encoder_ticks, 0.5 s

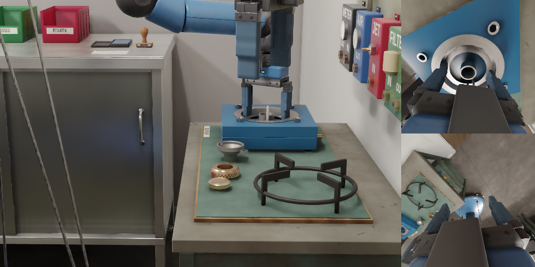R joints -12 43 68 0 -111 12, 648 -94 321, 0 0 -100, 0 -100 0, 94. L joints 48 15 69 0 -84 38, 375 547 76, 0 1 -100, 100 -7 0, 93. Torso joints 845. Base. Camera 1000 -901 475, -47 84 -28, 87 49 0
1910,2532,2822,2048,790,2186,94,2595,2220,2832,2045,1097,2482,93,845,0,0,2048

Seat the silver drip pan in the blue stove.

1910,2534,2819,2048,790,2186,94,2594,2215,2859,2048,1070,2482,82,845,0,0,2048
